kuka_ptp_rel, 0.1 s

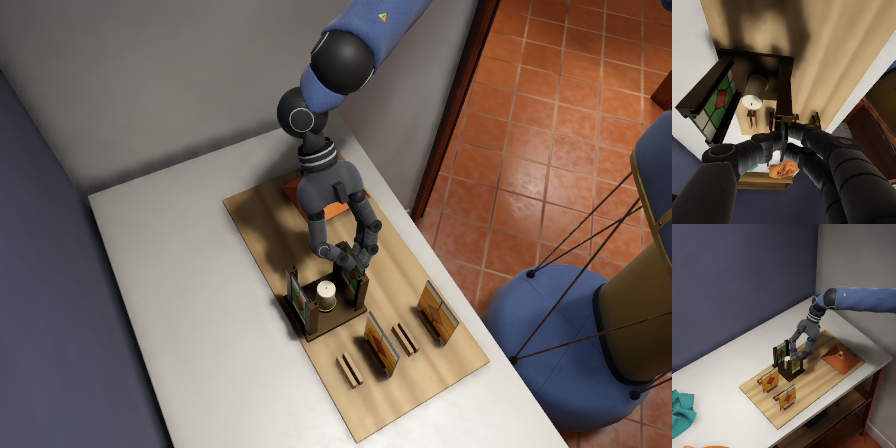R joints 116 8 -125 80 -28 56 -28, 793 197 158, -36 46 -81, -81 -58 3, 0, tips 0 -12 176, 15 10 178, -15 9 178. Torso joints 598. Base. Camera 849 629 960, -3 -52 -85, -100 -4 5

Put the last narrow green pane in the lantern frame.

PTP_REL {A1 -0.28, A2 -0.02, A3 -0.08, A4 0.02, A5 0.04, A6 -0.28, A7 -0.14}
GRIP(0.3)
